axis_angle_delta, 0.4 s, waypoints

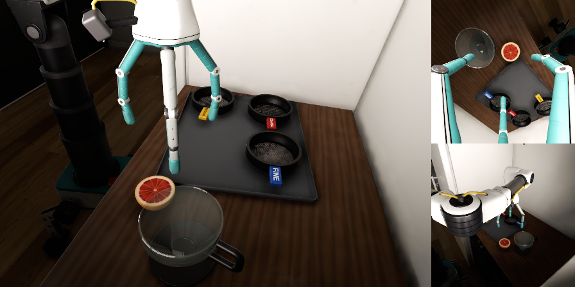R 463 -460 187, 0 0 -100, -22 98 0, 146, tips 0 -80 200, 69 40 200, -68 40 200. Base. Camera 541 -793 440, -2 77 -63, 100 7 5

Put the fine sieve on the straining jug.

position: 12.9 10.0 -4.5; rotation: -0.03 -0.03 1.00 11.2; gripper: 14.8; thumb: 0.0 0.0 -0.1; index: 0.1 0.1 0.0; middle: -0.1 0.1 0.0
base: 0.0 0.0 0.0
